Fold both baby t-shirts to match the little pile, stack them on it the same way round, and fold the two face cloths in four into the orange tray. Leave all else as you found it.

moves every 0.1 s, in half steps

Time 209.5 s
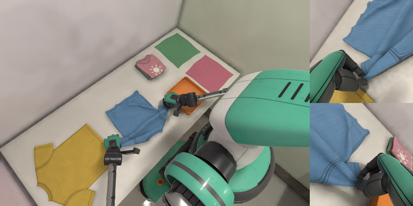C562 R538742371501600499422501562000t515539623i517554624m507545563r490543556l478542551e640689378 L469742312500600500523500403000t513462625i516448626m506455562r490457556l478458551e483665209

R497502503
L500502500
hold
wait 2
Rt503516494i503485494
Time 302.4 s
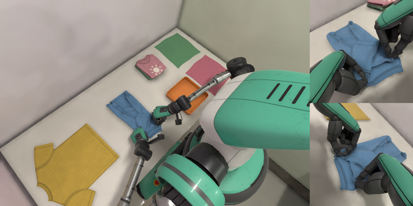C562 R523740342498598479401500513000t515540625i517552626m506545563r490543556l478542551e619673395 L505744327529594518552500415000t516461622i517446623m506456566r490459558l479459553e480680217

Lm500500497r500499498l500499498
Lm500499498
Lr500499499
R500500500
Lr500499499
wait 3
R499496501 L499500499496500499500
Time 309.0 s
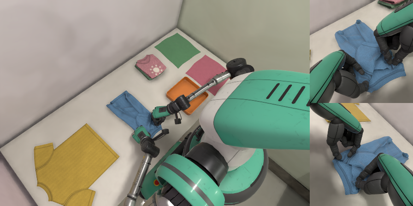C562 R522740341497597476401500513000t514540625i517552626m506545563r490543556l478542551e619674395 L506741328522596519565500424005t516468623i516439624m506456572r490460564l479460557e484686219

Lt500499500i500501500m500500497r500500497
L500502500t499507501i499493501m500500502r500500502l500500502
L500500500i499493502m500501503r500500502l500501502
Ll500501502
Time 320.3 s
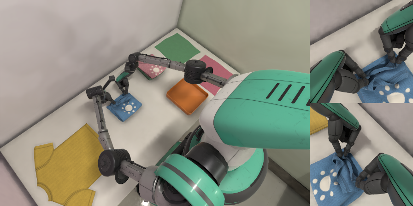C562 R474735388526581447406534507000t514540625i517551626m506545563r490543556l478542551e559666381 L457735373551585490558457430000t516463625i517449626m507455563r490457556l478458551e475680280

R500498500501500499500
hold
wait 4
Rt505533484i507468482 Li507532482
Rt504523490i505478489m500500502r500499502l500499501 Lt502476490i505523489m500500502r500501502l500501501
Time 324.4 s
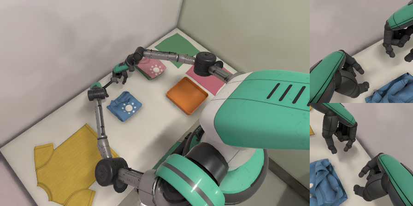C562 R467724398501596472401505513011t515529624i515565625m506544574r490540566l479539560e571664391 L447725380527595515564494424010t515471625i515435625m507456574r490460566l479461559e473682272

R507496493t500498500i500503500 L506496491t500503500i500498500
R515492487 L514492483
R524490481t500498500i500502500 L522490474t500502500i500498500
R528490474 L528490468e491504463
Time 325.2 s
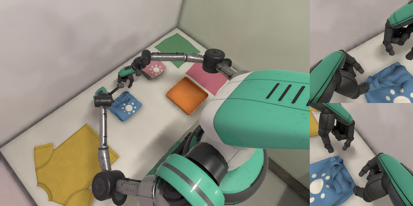C562 R476722390501596472401505513014t515527624i515567625m506544574r490540566l479539560e584664397 L456722370526595515565494424014t515474625i515433625m507456575r490460566l479461559e472684260

R535500464501506501500 L536500463501506501500
R535504464504514504500e545492513 L536502463503510506500
R535510464506518506500 L538510464504514510500
R536514463507520507500 L538516464506516511500
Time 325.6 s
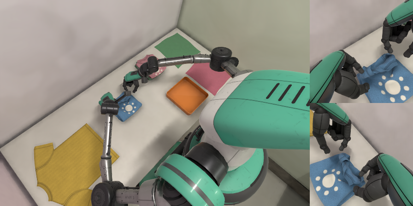C562 R483723383496597475402502521014t515527624i515567625m506544574r490540566l479539560e593663400 L464723363523596516560498420014t515474625i515433625m507456575r490460566l479461559e472685251

R536522463509522508500 L536522465506516511500
R536528463509522508500 L533526465507516510500
R532530464507522507500 L532528470506514508500
R528530468506520506500 L529528473506512508500
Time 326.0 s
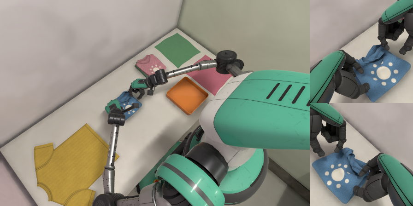C562 R490728376487597482407494536014t515527624i515567625m506544574r490540566l479539560e602668399 L471728356517597517551506414014t515474625i515433625m507456575r490460566l479461559e474686241

R524526476506516506500 L524524478504510507500
R520520483504512504500 L517518483503508506500
R510510490503506503500 L511510491
hold
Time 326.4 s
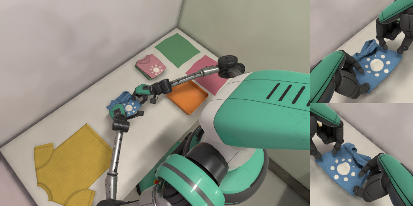C562 R494732372482597486411490544014t515526624i515567625m506544574r490540566l479539560e605673397 L475732353514597519546510412014t515474625i515433625m507456575r490460566l479461559e475687237

hold
hold
R500508500 L499508501
R497516500 L499516501
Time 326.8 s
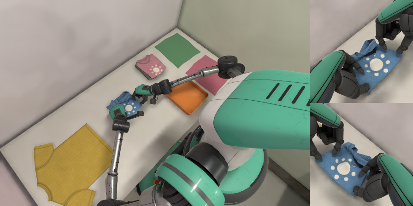C562 R494733372482597486411490544014t515526624i515567625m506544574r490540566l479539560e605673397 L475733353514597519546510412014t515474625i515433625m507456575r490460566l479461559e476687237

R497520500 L499520501
R496518501 L497518503
R496520501 L497518503
R497520500 L497520503
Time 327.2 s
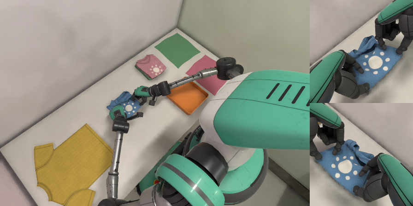C562 R493737373482597486411490544014t515526624i515567625m506544574r490540566l479539560e604675396 L474737353514597519546510412014t515474625i515433625m507456575r490460566l479461559e476688238

R497520500 L497520503
R497518500 L499518501
hold
R500504500 L500504500
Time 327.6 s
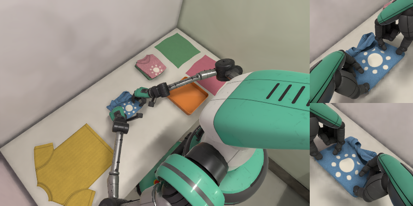C562 R492740373482597486411490544014t515526624i515567625m506544574r490540566l479539560e603676395 L474740354514597519546510412014t515474625i515433625m507456575r490460566l479461559e477689238

R500500500
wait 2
R500502500 L500502500
R499504499 L500504500
R499508499 L501506501
R499508499 L501506501
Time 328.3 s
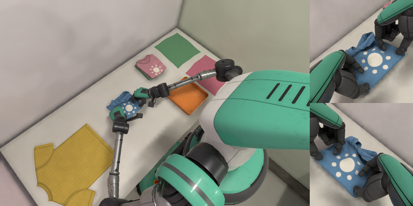C562 R492741373482597486411490544014t515527624i515567625m506544574r490540566l479539560e603677394 L474741354514597519546510412014t515474625i515433625m507456575r490460566l479461559e478689238

R499508499 L501506501
R499506499 L500506500
R500508500
L500504500
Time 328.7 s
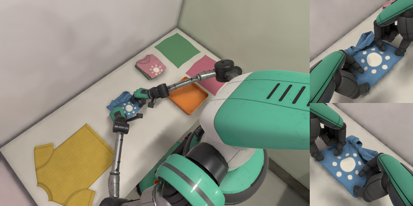C562 R492742372482597486411489544013t515527624i515567625m506544574r490540566l479539560e603677394 L474741354514597519546510412014t515473624i515433625m507456575r490460566l479461559e478690239

R500506500t501499500
L500504500t500501500
Rt501498501i500501500 L500504500
Rt500498501
L500504500
Lt499501500i499499500
hold
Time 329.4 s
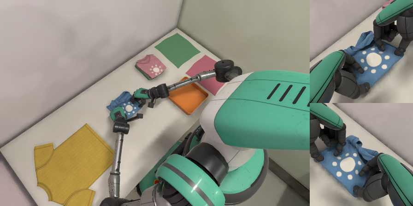C562 R492742372482597486411490544014t515527625i515567625m506544574r490540566l479539560e603677394 L474742354514597519546510412014t515473624i515433625m507456575r490460566l479461559e478690239

Rt500497501
Rt500502500i500498500 Lt499498500i500502500
Rt500505500i500495500 L499504501t499496500i500505500
R500508500
Rt500505500i500495500 L500506500t500496500i501505500
Rt500504500i501494500 L500506500t500496500i501506500
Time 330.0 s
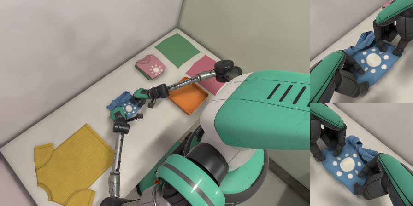C562 R492742372482597486411489544007t516532624i515563626m506544574r490540566l479539560e602677394 L474742354514597519546510412008t516469624i515436626m507456574r490460566l479461559e478690239

Rt500504500i501494500 Li501506500
Rt500505500i501493500 Lt500496500i501507499
Rt499505500i500493500 Lt499495500i501508499
Rt499506499i501492499 Li501508499
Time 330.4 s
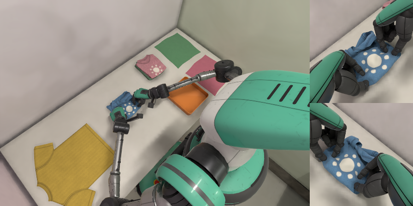C562 R492742372481597486411489544002t516535625i516559627m506544574r490540566l479539560e603677394 L474742354514597519546510412003t516467625i516441626m507456574r490460566l479461559e478690239

Rt499506499i501490498 L500506500t499494500
Rt499501500i501491498 Lt499494499i501507499
Ri501494499 Lt499493499i500502499
Rt500513496i502486495m500500499r500500499l500500499 Lt499492497i501509497
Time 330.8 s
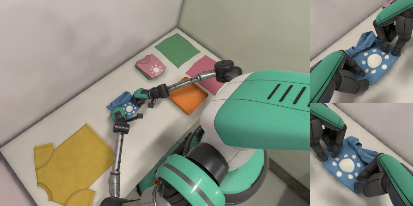C562 R492742372481597486411489544000t516535625i516553626m506544574r490540566l479539560e603678394 L474742354514597519546510412000t516464625i516442626m507456574r490460566l479461559e478690239

Rt502526490i505475489m500500497r500500497l500500497 Lt501481493i504521492m500500497r500500498l500499498
Rt503534484i507468482l501500497 Lt502471487i506531486r500500497l501500497
Rm500500497r500500497 L500506500t502469485i504532483m500500497
Rm500500497r500500497l501501498 Li499529484m500500497r500500497l501499497
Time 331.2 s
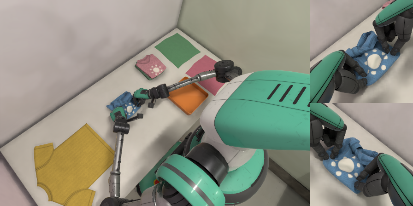C562 R492742372481597486411489544000t516537625i517551626m506544571r490540563l479539557e603678394 L474742354514597519546511412000t513461624i518447626m507456571r490460563l479461557e478690239

Rm500500497l501500498 Li504530483m500500497r500500497l501500498
Rm500500497r500500497l500500498 L497508500m500500497l500500498
Rm500500497r500500497l500500498 Lm500500497r500500497l500500498
Rm500500497l500500498 Lm500500497l500500498
Rm500500497r500501497l500501498 Lm500500497r500500497l500499498
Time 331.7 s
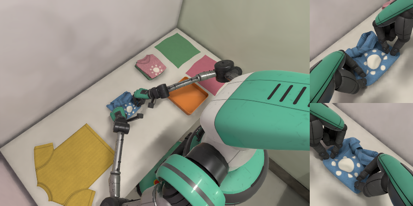C562 R492742372481597486411489544000t516537625i517551626m506544566r490540559l479540554e603678394 L474742355514597519546511412000t513461624i517447626m507456567r491460560l479460553e478690239

Rm500500497l500501498 Lm500500497r500499498l500499498
R499508501m500501498 Lm500500497
Rm500501498r499501499l500501499 Lm500499498r499499499l500499499
Rl500501499 Lr499499499
R501508501r500502499 Lm500499499l500499499
Lr500499499
Rr500502499 Lr500499499
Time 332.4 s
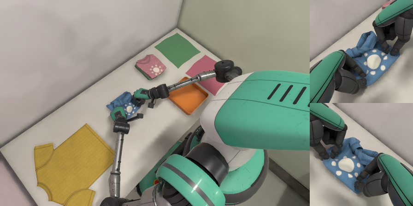C562 R492742372481597486411489544000t516537625i517551626m506545563r490543556l478542551e603678394 L474742355514597519546511412000t513461624i517447626m507455563r490458556l478458551e478690239

hold
Lr500498499
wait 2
R500502503 L497500497499500501500
R500494503 L496494499
R500486506 L496486499
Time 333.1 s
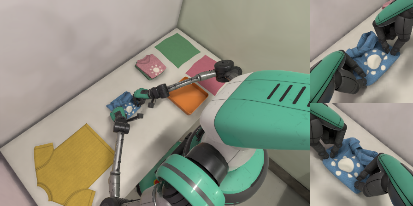C562 R492741372482597486411490544000t516537625i517551626m506545563r490543556l478542551e603677394 L474741354514597519546510412000t513461624i516447626m507455563r490457556l478458551e478690239

R500478506 L497478500
R500470506 L497470500
R499466504 L496464501
R499466504 L494464503
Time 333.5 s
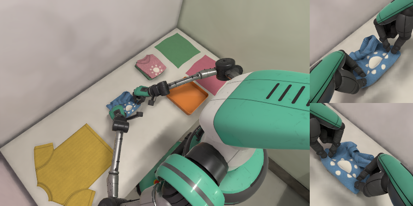C562 R492736373482597486411490544000t516537625i517551626m506545563r490543556l478542551e603675395 L473736354514597519546510412000t512461624i516447626m507455563r490457556l478458551e477688238

R497466506 L494466503
R496466504 L496468504
R494466506 L494466506
R494466506 L494466506
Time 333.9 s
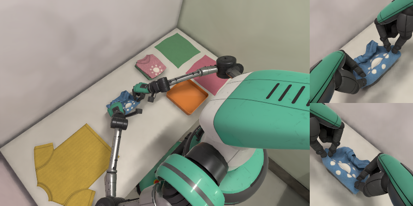C562 R491729374482597486411490544000t516537625i517551626m506545563r490543556l478542551e603673397 L472729355514597519546510412000t512461624i516447626m507455563r490457556l478458551e475687239

R493468507 L493466504
R493468507 L492468506
R492468509e492480509 L492468509
R492470509 L492470509
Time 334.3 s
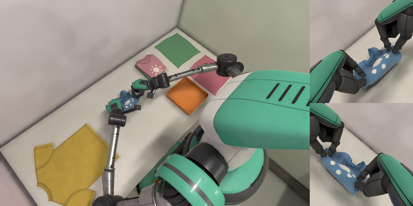C562 R490723376482597486411490544000t516537625i517551626m506545563r490543556l478542551e602670398 L471723356514597519546510412000t512461624i516447626m507455563r490457556l478458551e473685241

R492472509 L492472509
R494478506 L493480507
R496482504 L496486504
L497490503
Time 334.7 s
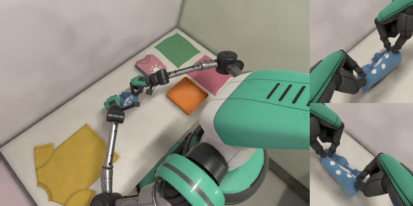C562 R488718377482597486411490544000t516537625i517551626m506545563r490543556l478542551e601667399 L469718358514597518546510412000t512461624i516447626m507455563r490457556l478458551e472684242

R499496501
hold
hold
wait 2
R499492501 L499494501
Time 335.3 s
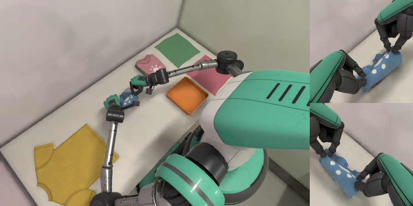C562 R488718377482597486411490544000t516537625i517551626m506545563r490543556l478542551e601667399 L469718358514597519546510412000t512461624i516447626m507455563r490457556l478458551e472684243

R497486503 L496486504500500503500
R494476506501500501500 L493478507503500503500
R492472509503500503500 L493472507503500503500
R490466510503500503500 L492468509503500503500
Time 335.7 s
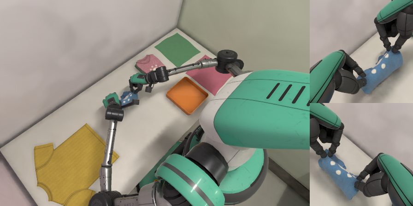C562 R487714379481597487411488544000t516537625i517551626m506545563r490543556l478542551e601666400 L468714359512597520546512412000t512461624i516447626m507455563r490457556l478458551e471683244

R490464510503502503500 L489464512503500503500
R490462510503502506500 L490464513503500503500
R489462512503500506500 L490462513504500504500
R489464512503500503500 L492464511504500504500
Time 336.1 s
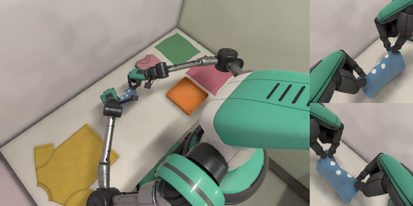C562 R485707381478597489412485544000t516537625i517552626m506545563r490543556l478542551e600664400 L466707362510597522545515412000t512461624i516447626m507455563r490457556l478458551e470682246

R489464512503500503500 L489464512
R490464513504500504500 L490464513503500503500
R492464514504500504500e499482507 L492464514504500504500
R496464516503500503500 L495464517506500503500
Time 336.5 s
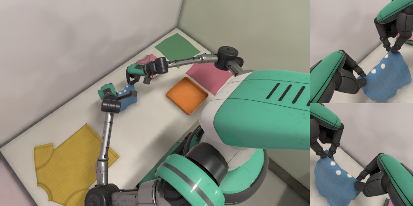C562 R482699384476597491412482544000t516537625i517552626m506545563r490543556l478542551e599661401 L464699364508597524545518413000t512461624i516447626m507455563r490457556l478458551e468680249

R496464518503500503500 L496464518504500501500e492488517
R498464520503500506500 L498464520503500503500
R498464520 L498466520504500504500
R500468520503500503500 L500470520
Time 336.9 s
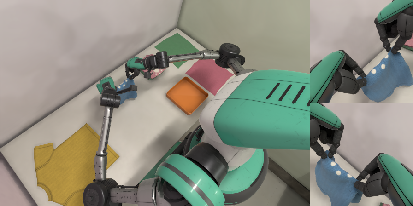C562 R481692387473596493413478544000t516537625i517552626m506545563r490543556l478542551e599658402 L463692368506596527545522413000t512461624i516447626m507455563r490457556l478458551e467678253

R500470520503502503500 L499470518503500503500
R500476517503502503500 L500476514503500503500
R502482513 L500482511
L502490507
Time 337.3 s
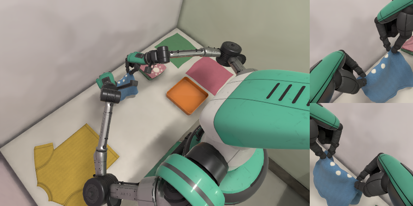C562 R481687391471596495413476544000t516537625i517552626m506545563r490543556l478542551e600656403 L462687372504596529544524414000t512461624i516447626m507455563r490457556l478458551e466677257

hold
hold
hold
hold
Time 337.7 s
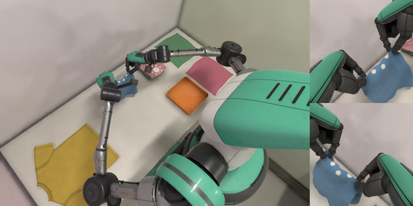C562 R481687391471596495413476544000t516537625i517552626m506545563r490543556l478542551e600656403 L463687372504596529544524414000t512461624i516447626m507455563r490457556l478458551e466677257

hold
hold
hold
hold
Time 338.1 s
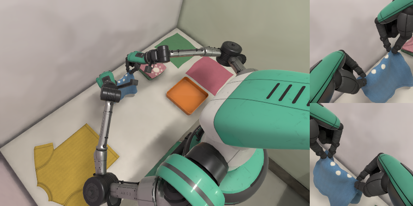C562 R481687391471596495413476544000t516537625i517552626m506545563r490543556l478542551e600656403 L463687372504596529544524414000t512461624i516447626m507455563r490457556l478458551e466677257

hold
hold
hold
hold
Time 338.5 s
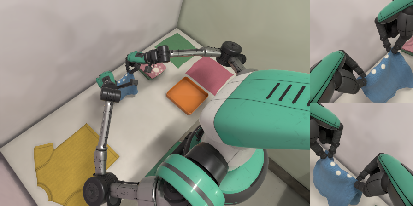C562 R481687391471596495413476544000t516537625i517552626m506545563r490543556l478542551e600656403 L463687372504596529544524414000t512461624i516447626m507455563r490457556l478458551e466677257

R499496507501500501500 L499496504501500501500
R497492514 L496492513
R496488521501500504500 L496488521504500501500
R495486526503498506500 L495486526504498501500
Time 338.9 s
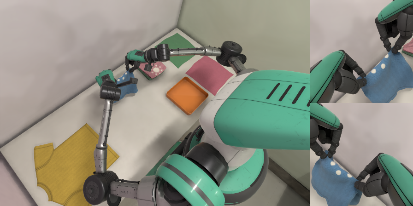C562 R481686394470595496414475544000t516537625i517552626m506545563r490543556l478542551e600656403 L462686374504595530544525414000t512461624i516447626m507455563r490457556l478458551e466677259

R495484531503498506500 L495484531506498503500
R495482534503500506500 L492484534506500503500
R495484537504500507500 L494486535507500504500
R495490537504500507500 L494488535507500504500
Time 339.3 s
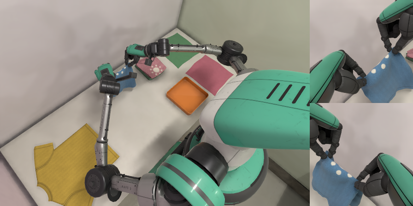C562 R479683400466594497414471542000t516537625i517552626m506545563r490543556l478542551e601655403 L460683381502594534544529415000t512460624i516447626m507455563r490457556l478458551e467676265

R495492537503500506500 L496492535506500503500
R498496537503500506500 L495494537506500503500
R496496538 L495498537
R496500538501500504500 L495500537504500501500
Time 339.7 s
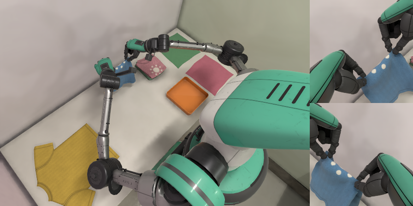C562 R478682408463593499415467542000t516537625i517552626m506545563r490543556l478542551e602655403 L459682389500593536543533416000t512460624i516447626m507455563r490457556l478458551e468676271

R496498538e499492501 L496498538504500501500
R498500537503500503500e500492503 L498498537
R499496538 L498498537504500501500
R499500538503502503500 L498500537
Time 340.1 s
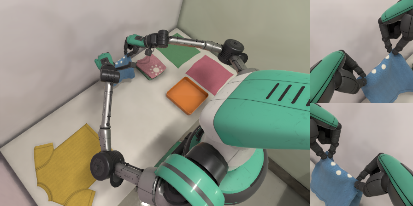C562 R477682416462592500416465541000t516537625i517552626m506545563r490543556l478542551e601654403 L458682397500592538543535417000t512460624i516447626m507455563r490457556l478458551e470675278

R498496540501502504500 L498498540503498503500
R499500538 L499500538503498503500
R501498537500500503500 L499498535
R499498533 L498498531503500500500
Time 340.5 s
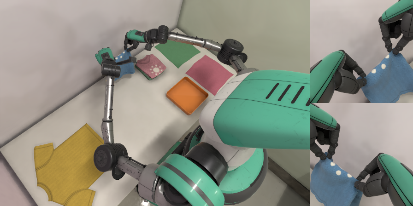C562 R476682424460592501417463542000t516537625i517552626m506545563r490543556l478542551e600653403 L457682405498592540543536418000t512460624i516447626m507455563r490457556l478458551e472673285

R499500527503500503500 L500498525
R500500520 L500500520501500501500
R502500510
L500500503501500501500
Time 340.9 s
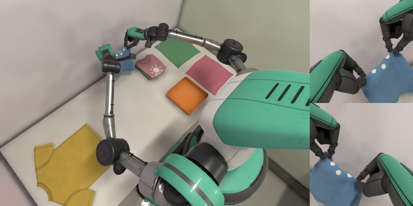C562 R476682428459591501417462541000t516537625i517552626m506545563r490543556l478542551e600653403 L457682409498591540543537418000t512460624i516447626m507455563r490457556l478458551e473672288

hold
hold
hold
hold
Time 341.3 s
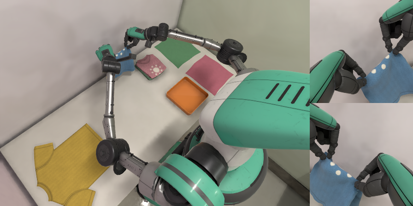C562 R476682428459591502417462541000t516537625i517552626m506545563r490543556l478542551e600653403 L457682409498591541543538418000t512460624i516447626m507455563r490457556l478458551e473672288

hold
hold
hold
hold
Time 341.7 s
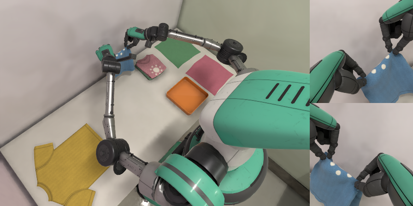C562 R476682428459591502417462541000t516537625i517552626m506545563r490543556l478542551e600653403 L457682409498591541543538418000t512460624i516447626m507455563r490457556l478458551e473672288

hold
hold
hold
R500498500
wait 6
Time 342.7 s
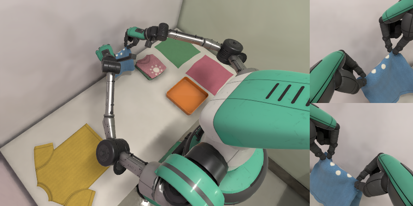C562 R476682428459591502417462541000t516537625i517552626m506545563r490543556l478542551e600653403 L457682409498591541543538418000t512460624i516447626m507455563r490457556l478458551e473672288

hold
hold
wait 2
B500497500
B500489500
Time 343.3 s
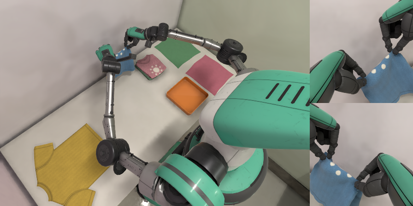C562 R476682428459591502417462541000t516537625i517552626m506545563r490543556l478542551e600653404 L457682409498591541543538418000t512460624i516447626m507455563r490457556l478458551e474672288

B500478500
B500466499
B499456499
B499449499
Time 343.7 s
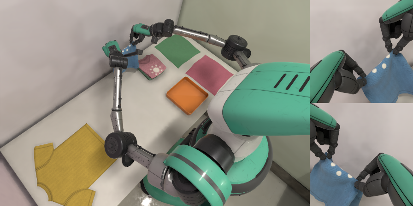C562 R485682437459591502417462541000t516537625i517552626m506545563r490543556l478542551e609653413 L466682418498591541543538418000t512460624i516447626m507455563r490457556l478458551e483672297

B499445500
B500443499
B499444499
B499448499
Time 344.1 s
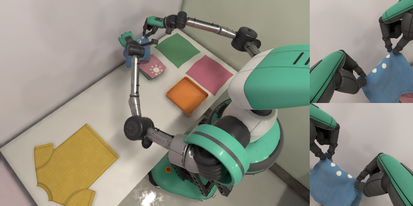C562 R502682454459591502417462542000t516537625i517552626m506545563r490543556l478542551e625653428 L483682435498591541543538418000t512460624i516447626m507455563r490457556l478458551e499672314

B499454500
B500463500
L496498496 B500474500
B500487500
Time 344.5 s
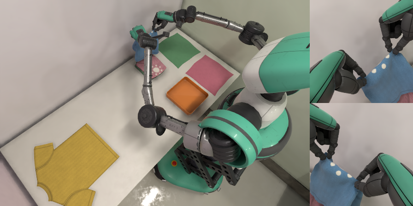C562 R513682465458591501418462542000t516537625i517552626m506545563r490543556l478542551e637653439 L494682446498591541542538418000t512460624i516447626m507455563r490457556l478458551e510672325

hold
hold
hold
hold
